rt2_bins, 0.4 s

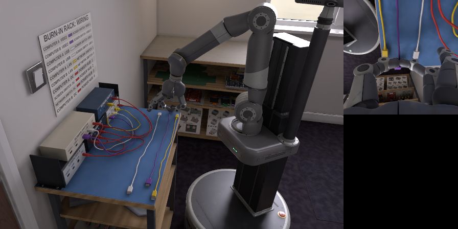R 337 -259 35, 11 -7 -99, 84 -53 14, 0, tips 0 -15 158, 30 100 174, 0 5 160, -30 108 170. Base. Camera 811 855 756, -34 -78 -52, -92 38 3

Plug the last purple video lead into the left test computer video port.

0 117 110 112 128 128 128 255 128 130 127 128 124 130 128 126 128 128 125 129 128 128 128
